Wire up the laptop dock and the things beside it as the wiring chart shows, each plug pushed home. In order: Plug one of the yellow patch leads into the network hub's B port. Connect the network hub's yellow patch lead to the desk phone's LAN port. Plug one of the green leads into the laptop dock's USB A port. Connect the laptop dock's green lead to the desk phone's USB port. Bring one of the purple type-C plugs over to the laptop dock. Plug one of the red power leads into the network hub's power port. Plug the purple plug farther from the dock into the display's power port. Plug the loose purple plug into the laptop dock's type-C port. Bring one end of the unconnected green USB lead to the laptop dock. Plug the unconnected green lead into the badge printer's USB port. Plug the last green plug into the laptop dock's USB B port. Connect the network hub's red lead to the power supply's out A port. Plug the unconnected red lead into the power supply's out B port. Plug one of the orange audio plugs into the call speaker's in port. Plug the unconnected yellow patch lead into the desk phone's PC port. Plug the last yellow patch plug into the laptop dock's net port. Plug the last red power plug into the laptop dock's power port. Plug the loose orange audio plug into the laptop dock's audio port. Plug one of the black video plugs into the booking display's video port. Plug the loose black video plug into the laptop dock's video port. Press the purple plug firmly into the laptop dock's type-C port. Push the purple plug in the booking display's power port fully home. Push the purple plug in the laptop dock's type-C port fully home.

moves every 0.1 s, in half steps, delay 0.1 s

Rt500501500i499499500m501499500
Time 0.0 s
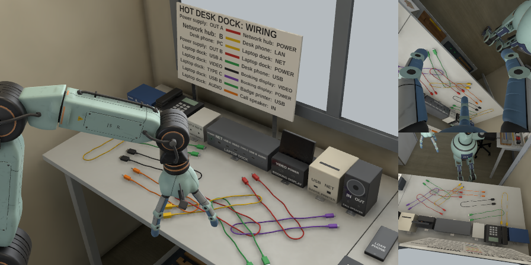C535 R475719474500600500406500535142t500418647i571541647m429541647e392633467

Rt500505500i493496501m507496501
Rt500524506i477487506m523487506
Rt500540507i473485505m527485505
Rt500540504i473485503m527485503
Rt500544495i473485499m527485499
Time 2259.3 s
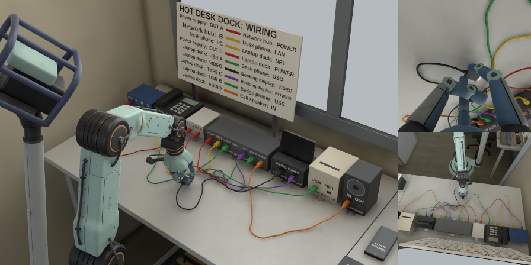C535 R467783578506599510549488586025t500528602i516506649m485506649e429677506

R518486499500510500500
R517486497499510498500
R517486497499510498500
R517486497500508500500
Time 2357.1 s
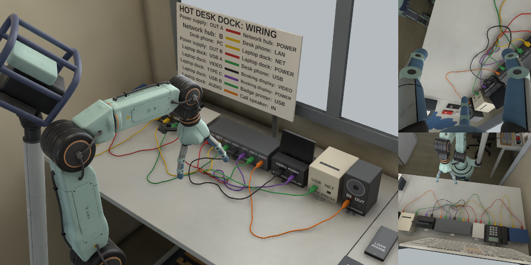C535 R483737551508599510565488575142t500418647i571541647m429541647e411674490

hold
hold
hold
hold
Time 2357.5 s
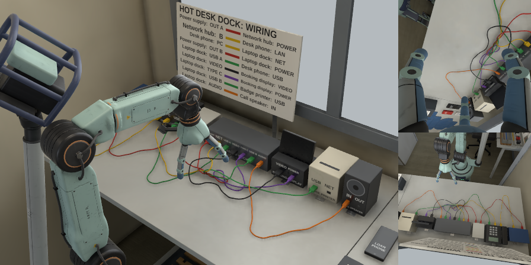C535 R483737551508599510565488575142t500418647i571541647m429541647e411674490

done
